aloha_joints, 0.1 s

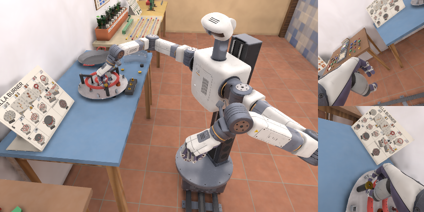R joints 92 68 -85 99 73 -64 32, 602 -371 113, 0 1 -100, 100 2 0, 10, tips 11 28 125, 18 62 126, 7 45 70, -10 42 62, -21 41 56. L joints 84 95 -55 116 102 -78 5, 420 410 223, 0 -1 -100, -94 34 0, 25, tips 15 -27 124, 24 -67 126, 7 -67 126, -10 -40 66, -21 -40 60. Torso joints 564. Base. Camera 709 778 819, -30 -72 -63, -92 39 -1
[1.470, 1.655, -0.968, 2.033, 1.773, -1.367, 0.086, 0.26, 0.015, -0.027, 0.124, 0.024, -0.067, 0.126, 0.007, -0.067, 0.126, -0.010, -0.040, 0.066, -0.021, -0.040, 0.060, 1.606, 1.192, -1.485, 1.721, 1.277, -1.126, 0.565, 0.11, 0.011, 0.028, 0.125, 0.018, 0.062, 0.126, 0.007, 0.045, 0.070, -0.010, 0.042, 0.062, -0.021, 0.041, 0.056, 0.564, 0.000, 0.000, 0.000]

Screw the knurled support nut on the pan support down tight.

[1.470, 1.656, -0.968, 2.033, 1.773, -1.367, 0.086, 0.26, 0.015, -0.026, 0.125, 0.024, -0.067, 0.126, 0.007, -0.067, 0.126, -0.010, -0.040, 0.066, -0.022, -0.040, 0.059, 1.607, 1.192, -1.485, 1.722, 1.276, -1.127, 0.566, 0.00, 0.017, 0.033, 0.123, 0.016, 0.058, 0.124, 0.007, 0.045, 0.069, -0.010, 0.042, 0.062, -0.021, 0.041, 0.056, 0.564, 0.000, 0.000, 0.000]
